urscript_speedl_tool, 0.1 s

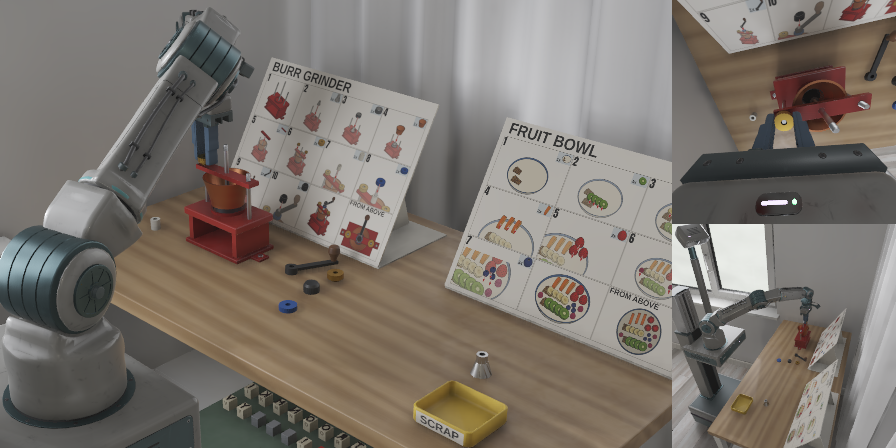R -229 698 1831, 0 100 0, 65 0 -76, 25. Camera 858, 0 41 91, 100 -1 0

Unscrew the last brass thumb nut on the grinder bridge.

speedl(in_tool([0.001, -0.003, -0.001, 0.00, 0.00, -0.08]), a=5)
rq_move(169)
